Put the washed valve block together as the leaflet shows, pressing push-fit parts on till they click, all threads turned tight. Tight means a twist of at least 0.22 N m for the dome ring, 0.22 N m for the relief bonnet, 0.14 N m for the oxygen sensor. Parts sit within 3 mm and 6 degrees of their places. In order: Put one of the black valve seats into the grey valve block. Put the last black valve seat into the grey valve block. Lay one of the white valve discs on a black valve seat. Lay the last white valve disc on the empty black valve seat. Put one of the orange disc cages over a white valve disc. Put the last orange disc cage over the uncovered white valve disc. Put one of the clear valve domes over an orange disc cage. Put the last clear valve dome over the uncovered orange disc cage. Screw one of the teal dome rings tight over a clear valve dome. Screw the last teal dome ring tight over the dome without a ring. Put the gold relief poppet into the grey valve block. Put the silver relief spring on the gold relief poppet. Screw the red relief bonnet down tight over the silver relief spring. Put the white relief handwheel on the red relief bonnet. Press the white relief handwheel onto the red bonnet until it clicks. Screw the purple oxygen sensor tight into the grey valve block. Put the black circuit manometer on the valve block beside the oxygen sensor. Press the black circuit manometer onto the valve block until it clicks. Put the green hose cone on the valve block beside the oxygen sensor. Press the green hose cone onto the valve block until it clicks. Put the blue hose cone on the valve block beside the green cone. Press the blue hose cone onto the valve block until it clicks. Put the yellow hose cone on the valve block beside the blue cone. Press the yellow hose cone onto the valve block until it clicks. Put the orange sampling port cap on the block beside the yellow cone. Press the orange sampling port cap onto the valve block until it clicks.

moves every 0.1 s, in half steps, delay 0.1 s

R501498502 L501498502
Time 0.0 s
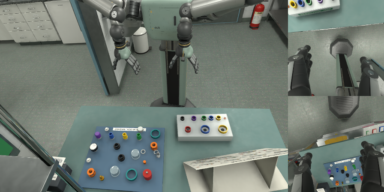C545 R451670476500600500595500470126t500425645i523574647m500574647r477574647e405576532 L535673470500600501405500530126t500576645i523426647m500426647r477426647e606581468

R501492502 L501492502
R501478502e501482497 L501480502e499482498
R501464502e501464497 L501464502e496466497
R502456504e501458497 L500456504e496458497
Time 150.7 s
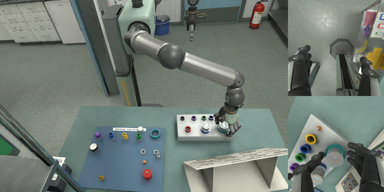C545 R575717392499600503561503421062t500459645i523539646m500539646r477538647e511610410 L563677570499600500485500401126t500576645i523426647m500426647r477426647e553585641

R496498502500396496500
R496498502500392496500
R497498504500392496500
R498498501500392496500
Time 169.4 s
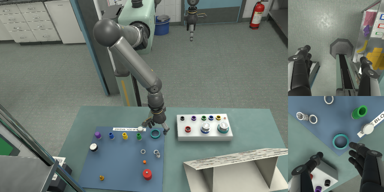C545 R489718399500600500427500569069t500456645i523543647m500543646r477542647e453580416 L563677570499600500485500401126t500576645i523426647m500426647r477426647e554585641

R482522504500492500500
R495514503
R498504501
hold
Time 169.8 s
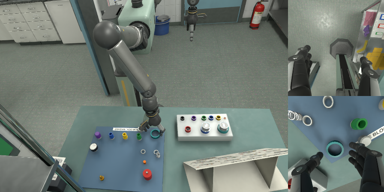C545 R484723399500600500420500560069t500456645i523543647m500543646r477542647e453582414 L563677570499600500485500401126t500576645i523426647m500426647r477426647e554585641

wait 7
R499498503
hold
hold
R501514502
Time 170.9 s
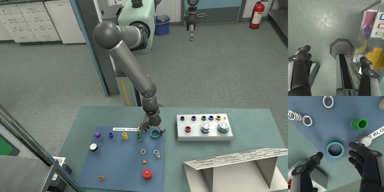C545 R484723399500600500420500560069t500456645i523543647m500543646r477542647e453582414 L563677570499600500485500401126t500576645i523426647m500426647r477426647e554585641

R505528502
R504530503499500498500
R501522502
R498512501
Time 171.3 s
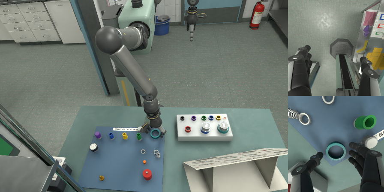C545 R485727399500600500420500560069t500456645i523543647m500543646r477542647e454587411 L563677570499600500485500401126t500576645i523426647m500426647r477426647e554585641

hold
hold
Rt500502500i500498500m500498500r500498500
Rt500505500i500495500m500495500r500495500
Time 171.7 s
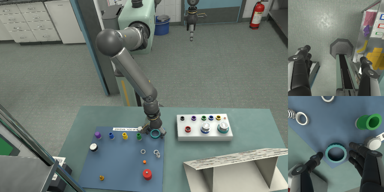C545 R485729399500600500420500560069t500456645i523542646m500543646r477542647e454588411 L563677571499600500485500401126t500576645i523426647m500426647r477426647e554585641

Rm500495500
Rt500505500i500495500m500495500r500495500
Rt500505500i500495500m500495500r500495500
Rt500505500i500495500m500495500r500495500
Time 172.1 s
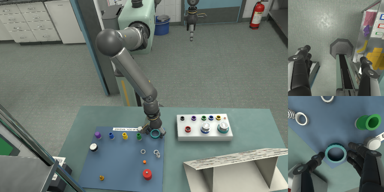C545 R485729399500600500420500560059t500461645i523540646m500537646r477537647e454588411 L563677570499600500485500401126t500576645i523426647m500426647r477426647e554585641

Rt500505500i500495500m500495500r500495500
Rt500505500i500495500m500495500r500495500
Rt500500499i500495500m500501500r500495500
Rt500499500i500495500m500501500r500495500
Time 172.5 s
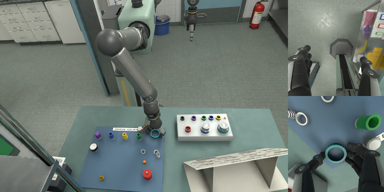C545 R485729399500600500420500560052t500464645i523537646m500534647r477531647e454588411 L563677570499600500485500401126t500576645i523426647m500426647r477426647e554585641

Ri500495500r500495500
Ri500495500r500495500
Ri500495500r500495500
Ri500495500r500495500
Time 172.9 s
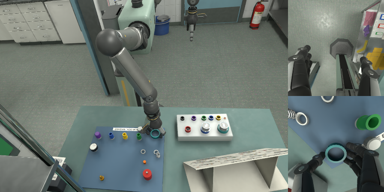C545 R485729399500600500420500560054t500463645i523535647m500535647r477525647e454588411 L563677570499600500485500401126t500576645i523426647m500426647r477426647e554585641

Ri500495500r500495500
Ri500495500r500500499
Ri500495500r500501500
Ri500495500
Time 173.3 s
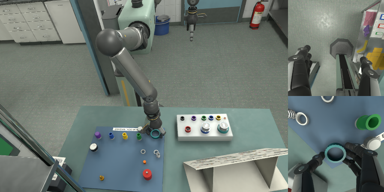C545 R485729399500600500420500560055t500462645i523532647m500535647r477524647e454588411 L563677570499600500485500401126t500576645i523426647m500426647r477426647e554585641

Ri500495500
Ri500495500
Ri500494500
hold
Ri500494500
Ri500494500
Ri500494500
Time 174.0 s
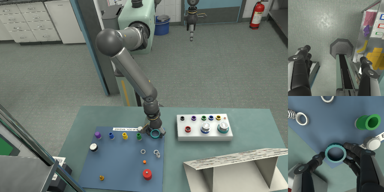C545 R485729399500600500420500560055t500463645i523528647m500535647r477525647e454588411 L563677570499600500485500401126t500576645i523426647m500426647r477426647e554585641

Ri500493499
Ri500493499
Ri500493499
Rt500505499i500496499m500498500r500497499
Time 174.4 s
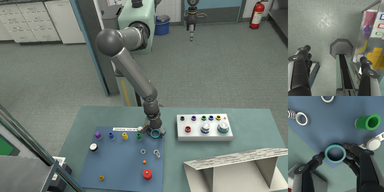C545 R485729399500600500420500560055t500462645i523526647m500535647r477524647e454588411 L563677570499600500485500401126t500576645i523426647m500426647r477426647e554585641

Rt500514497i500493498m500493499r500492498
Rt500522495i500489497m500489499r500489497
Rt500522494i500487496m500490498r500489496
Rt500522494i500486496m500489498r500487496
Ri500486496
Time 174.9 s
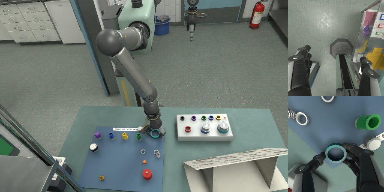C545 R485729399500600500420500560049t500466644i523525647m500533646r477523646e454588411 L563677570499600500485500401126t500576645i523426647m500426647r477426647e554585641

Rm500488498
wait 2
R504482503
R512464501500494500500
R533450500500468500500
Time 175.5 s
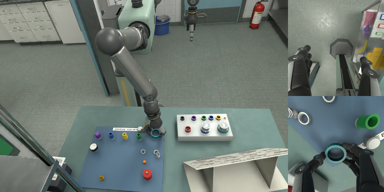C545 R486727399500600500420500560049t500466644i523524647m500533646r477522646e454587411 L563677570499600500485500401126t500576645i523426647m500426647r477426647e554585641

R556444498500436500500
R578444496498412501500
R588450494498398501500
R592460494500394500500
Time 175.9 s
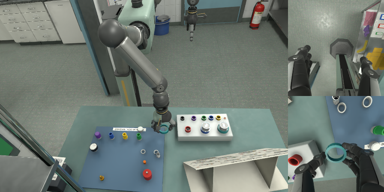C545 R500716398500600500401500512049t500466644i523524647m500533646r477522646e458581414 L563677571499600500485500401126t500576645i523426647m500426647r477426647e554585641

R591466492499394498500
R590468495499394498500e567490501
R590468495499394498500e577486508
R593468496500394500500
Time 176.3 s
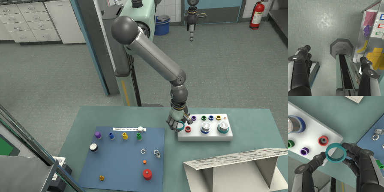C545 R521709396500600500422500438049t500466644i523524647m500533646r477522646e470579414 L563677570499600500485500401126t500576645i523426647m500426647r477426647e554585641

R593468496500392500500
R592472494499392498500
R590480495501398497500
R575490495501418497500
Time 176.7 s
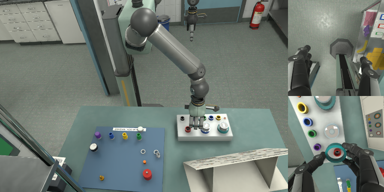C545 R541703395500600500490500400049t500466644i523524647m500533646r477522646e488576418 L563677570499600500485500401126t500576645i523426647m500426647r477426647e554585641

R558496497499440498500
R533506500499468498500
R513514500
R501510502
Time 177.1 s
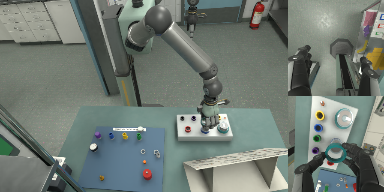C545 R552703394500600500527500404049t500466644i523524647m500533646r477522646e500577422 L563677570499600500485500401126t500576645i523426647m500426647r477426647e554585641

R498502501500500500500
hold
hold
hold
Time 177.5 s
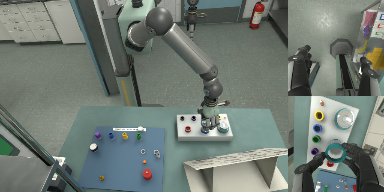C545 R553705394500600500528500404049t500466644i523524647m500533646r477522646e502578421 L563677570499600500485500401126t500576645i523426647m500426647r477426647e554585641

hold
hold
R496500502499500503500
R499502503499500507500
R501504502501500506500
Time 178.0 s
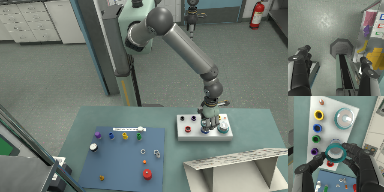C545 R553705393498600500527500404049t500466644i523524647m500533646r477522646e502578421 L563677570499600500485500401126t500576645i523426647m500426647r477426647e554585641

R501506502
R499508503
R499508503
R496508502
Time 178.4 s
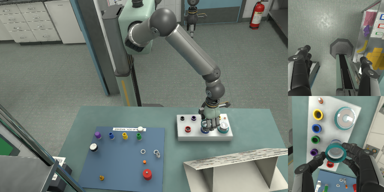C545 R553707394496600501527502404049t500466644i523524647m500533646r477522646e505580422 L563677570499600500485500401126t500576645i523426647m500426647r477426647e554585641

R498510501
R499510503
R499508503
R497508504
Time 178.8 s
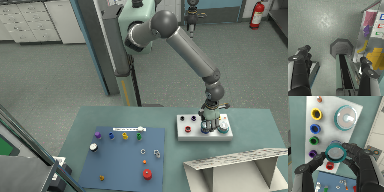C545 R553710393496600500527501404049t500466644i523524647m500533646r477522646e506581421 L563677570499600500485500401126t500576645i523426647m500426647r477426647e554585641

R496508502
R498508501
R499508503i500488497m500488497
R497510504
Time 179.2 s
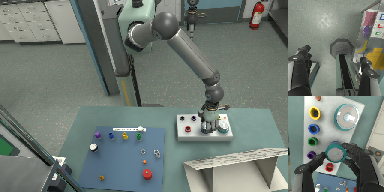C545 R553712393496600500527501404049t500466644i523524647m500533646r477522646e507583420 L563677570499600500485500401126t500576645i523426647m500426647r477426647e554585641

R496510502
R496508502
R497508504
R497508504
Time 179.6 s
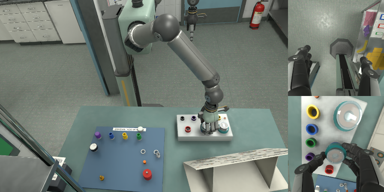C545 R553715393496600500527501404049t500466644i523524647m500532646r477522646e508584420 L563677570499600500485500401126t500576645i523426647m500426647r477426647e554585641

R498508501
R498506501
R499498503
hold
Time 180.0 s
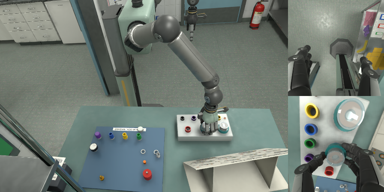C545 R553716394496600500527501404049t500465644i523524647m500532646r477522646e508585419 L563677571499600500485500401126t500576645i523426647m500426647r477426647e554585641

hold
hold
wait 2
R499498503498522501500
R501498502498548501500
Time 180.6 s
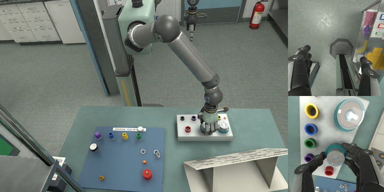C545 R553716394496600500527501404049t500465644i523524647m500532646r477522646e508585419 L563677570499600500485500401126t500576645i523426647m500426647r477426647e554585641

R500498500496574500500
R500498500496594500500
R500498500496602500500
R502496499496606500500
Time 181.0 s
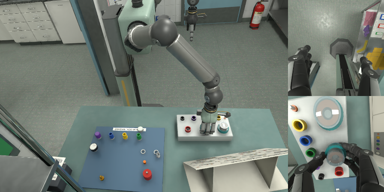C545 R553716394496600500487500401049t500465644i523524647m500532646r477522646e505588416 L563677570499600500485500401126t500576645i523426647m500426647r477426647e554585641

R502496499494606501500
R502496499494606501500
R502496499494606501500
R502496499494606501500
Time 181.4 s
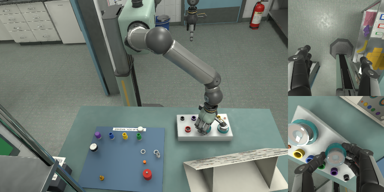C545 R552716394496600501421497438049t500466644i523524647m500532646r477522646e499593411 L563677570499600500485500401126t500576645i523426647m500426647r477426647e554585641

R502496499495606503500
R503496496495606503500
R501496497495606503500e490532485
R501494497494606501500
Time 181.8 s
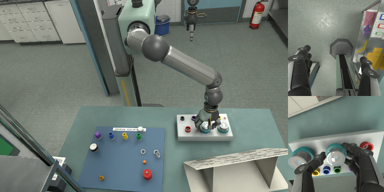C545 R553716394496600501401496512049t500466644i523524647m500533646r477523647e496598407 L563677570499600500485500401126t500576645i523426647m500426647r477426647e554585641

R501496497494606501500
R501496497496604502500
R501494497496606502500
R501494497496608502500
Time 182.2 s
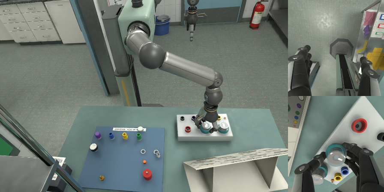C545 R553717394496600500437498578049t500467644i523525647m500534646r477523647e492604404 L563677570499600500485500401126t500576645i523426647m500426647r477426647e554585641

R501494497496606502500
R501494497496606500500
R502494499496606500500
R502494499496606502500
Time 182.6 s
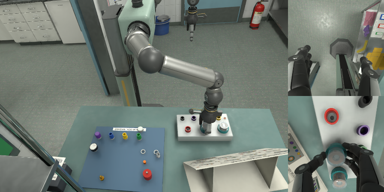C545 R552717394496600500521501598049t500467644i523525647m500533646r477523647e490608403 L563677570499600500485500401126t500576645i523426647m500426647r477426647e554585641

R502494499496604502500
R502494499496604500500e498514496
R502494499496606500500
R502494499496606500500e507502501
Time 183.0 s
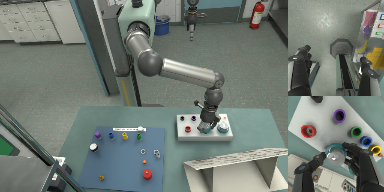C545 R552717394496600500583503555049t500466644i523525647m500533646r477522646e489611402 L563677570499600500485500401126t500576645i523426647m500426647r477426647e554585641

R502494499496606500500
R502494499496606500500e508494503
R502494499496606500500
R502494499496604500500
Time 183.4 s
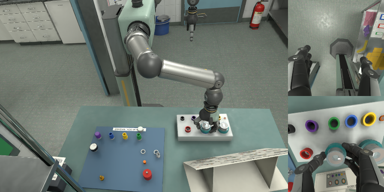C545 R552717394496600500598504480049t500465644i523524647m500532646r477522646e489612402 L563677570499600500485500401126t500576645i523426647m500426647r477426647e554585641

R502494499497606499500
R502494499497602499500
R502494499497584499500
R503494501497562499500
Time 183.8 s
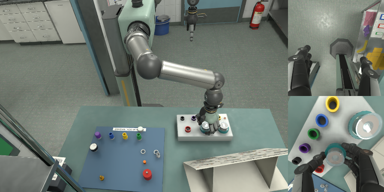C545 R552717394496600500564503423049t500465644i523523647m500532646r477522646e488613401 L563677570499600500485500401126t500576645i523426647m500426647r477426647e554585641

R504494500497534499500
hold
hold
R499498503500500500500
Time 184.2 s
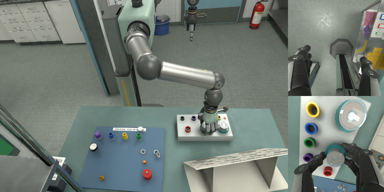C545 R552717394496600501531502405049t500465644i523523647m500532646r477522646e488614401 L563677570499600500485500401126t500576645i523426647m500426647r477426647e554585641

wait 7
Rt500521495i500490498m500490499r500489497
Rt500510499i500495499m500495500r500495499
Rt500499500i500499500m500499500r500499500
Ri500501500m500500499r500501500
R497498504m500501500
R497498504t500500499i500501500m500501500r500501500
Rt500499500i500501500m500502500r500501500
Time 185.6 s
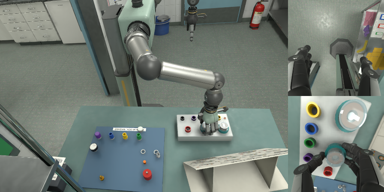C545 R552717394496600501531502405053t500463645i523525647m500534646r477524647e488614401 L563677570499600500485500401126t500576645i523426647m500426647r477426647e554585641

Rt500495500i500506499m500505500r500506499
Rt500492500i500513499m500507500r500513499
Rt500494500i500514499r500516499
Rt500498500i500509500m500502500r500510500
Rt500501500i500503500
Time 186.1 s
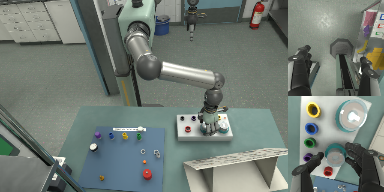C545 R552717394496600501531502405065t500457645i523535646m500540646r477535646e488614401 L563677570499600500485500401126t500576645i523426647m500426647r477426647e554585641

Rt500502500m500498500
R500496500500494500500t500503500
R502494499500482500500
R503494501499466498500
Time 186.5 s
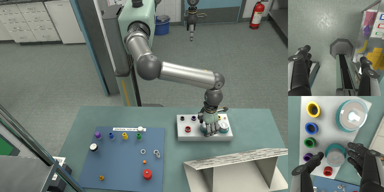C545 R552717394496600501531502405064t500458645i523539646m500539646r477539646e488614401 L563677570499600500485500401126t500576645i523426647m500426647r477426647e554585641

R501494502502448499500
R496496502502426499500
R496498502502406499500
R497498504504396498500r500499500
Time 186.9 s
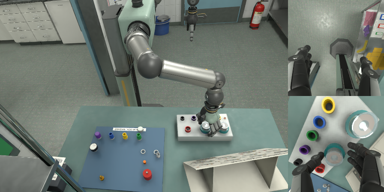C545 R553716393496600500566503425062t500459645i523539646m500539646r477539646e489612402 L563677570499600500485500401126t500576645i523426647m500426647r477426647e554585641

R499498503504394500500
R499498503503392501500
R499498503502392499500e512488506
R499496503504392498500
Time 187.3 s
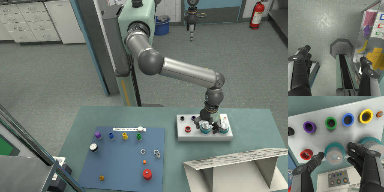C545 R553717393496600500600504493061t500459645i523539646m500539646r477538646e491608403 L563677570499600500485500401126t500576645i523426647m500426647r477426647e554585641

R495498503504392500500
R496498502504392500500
R499496503504394498500
R499496503504392498500
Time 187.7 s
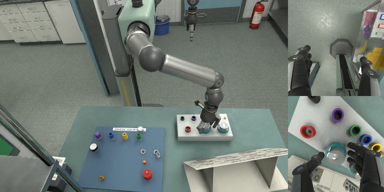C545 R553717393496600500574503568061t500459645i523539646m500538646r477538646e492605404 L563677570499600500485500401126t500576645i523426647m500426647r477426647e554585641

R497498504504392498500
R496498502502392499500
R496498502502394499500
R497498504504394500500
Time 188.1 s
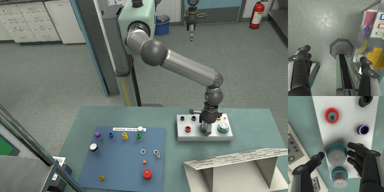C545 R553716393496600500502500600061t500459645i523539646m500538646r477538646e494600406 L563677570499600500485500401126t500576645i523426647m500426647r477426647e554585641

R497498504504392500500
R499498503504392498500
R498498501504392498500
R496498502504392500500
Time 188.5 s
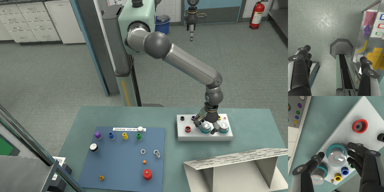C545 R553717394496600500429497571061t500459645i523539646m500538646r477538646e498595410 L563677570499600500485500401126t500576645i523426647m500426647r477426647e554585641

R496498502504392498500
R497498504504394498500
R497498504504394498500
R497498504504392498500e521488517
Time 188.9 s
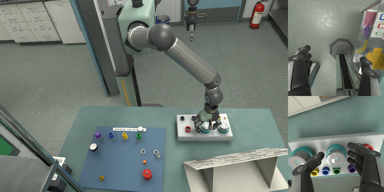C545 R553717393496600500400496498061t500459645i523539646m500538646r477538646e503589414 L563677570499600500485500401126t500576645i523426647m500426647r477426647e554585641

R496498502504392500500e513496509
R498498501504394500500e508500503
R498496501504392498500e502504499
R498496501504394498500
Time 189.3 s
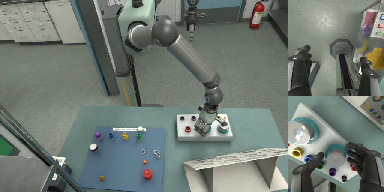C545 R553717394496600500433497426061t500459645i523539646m500538646r477538646e506587416 L563677570499600500485500401126t500576645i523426647m500426647r477426647e554585641

R496498502504394498500e521490517
R500498504504402498500
R497498504504418498500
R496498502502442499500t500504500i500496500m500496500r500496500
